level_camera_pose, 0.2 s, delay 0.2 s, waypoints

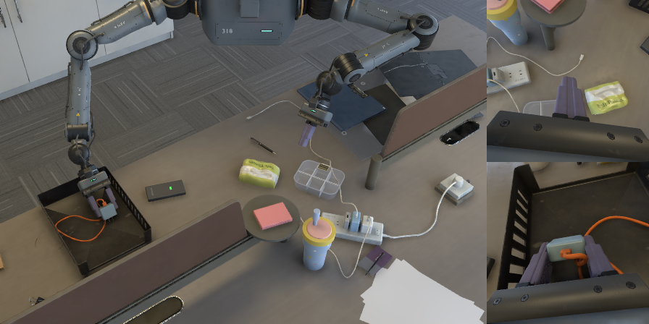R -439 1480 1253, 45 63 -63, -82 0 -57, 50. L 214 1274 1375, -38 76 -52, -77 5 63, 0. Base. Camera 1519, 1 71 71, 100 -1 0
R390870563545563437418500443050 L554818594462576448423505563000 B500500500

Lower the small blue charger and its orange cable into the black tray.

R389872565544564437418500443070 L554819594463576447423506563000
